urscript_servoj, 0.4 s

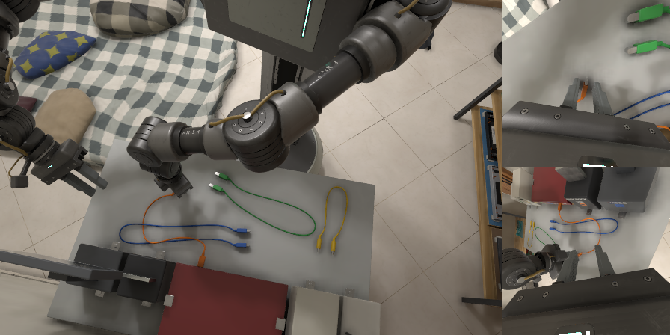R joints 87 45 -92 83 -54 25 -83, 611 -227 183, 9 65 -76, 64 -62 -45, 33. L joints 84 -20 -115 60 -67 7 149, 492 -102 25, 0 0 -100, 40 92 0, 25. Torso joints 758. Base. Camera 632 200 885, -31 -16 -94, -45 89 0
servoj([1.5181, 0.7857, -1.6079, 1.4494, -0.9426, 0.4450, -1.4472]) # right
rq_move(179) # right
servoj([1.4741, -0.3516, -2.0122, 1.0426, -1.1676, 0.1197, 2.6040]) # left
rq_move(198) # left
set_torso([0.758])
set_base([0.000, 0.000, 0.0000])

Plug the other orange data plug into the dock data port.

servoj([1.5184, 0.7849, -1.6082, 1.4481, -0.9432, 0.4460, -1.4473]) # right
servoj([1.4577, -0.3585, -2.0233, 1.0195, -1.1601, 0.1169, 2.5910]) # left
rq_move(255) # left
set_base([0.000, 0.000, -0.0001])
